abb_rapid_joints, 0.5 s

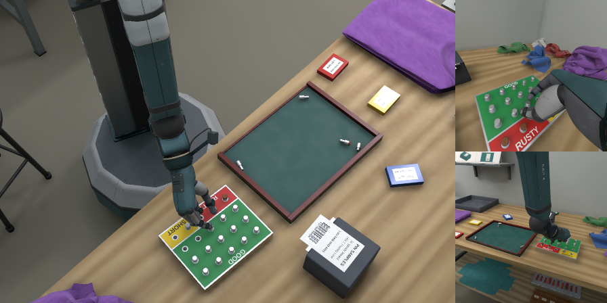R joints 3 77 92 -37 46, 672 -1 56, 35 42 -84, 78 -63 1, 11, tips 14 28 124, 15 64 126, 6 43 71. Torso joints 840. Camera 1164 -145 1133, -50 19 -84, 38 93 -1
MoveAbsJ [3.4,77.1,91.9,-37.5,46.4], vmax, fine, tool0;
g_MoveTo 10.8;
Set_thumb [14.5,28.0,124.2];
Set_index [15.3,64.2,125.5];
Set_middle [6.2,43.4,70.6];
Set_torso [839.5];

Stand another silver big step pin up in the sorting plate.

MoveAbsJ [-7.9,66.9,102.6,-20.6,16.8], vmax, fine, tool0;
g_MoveTo 10.0;
Set_thumb [15.1,29.2,124.2];
Set_index [15.1,64.0,125.4];
Set_middle [6.2,43.6,74.0];
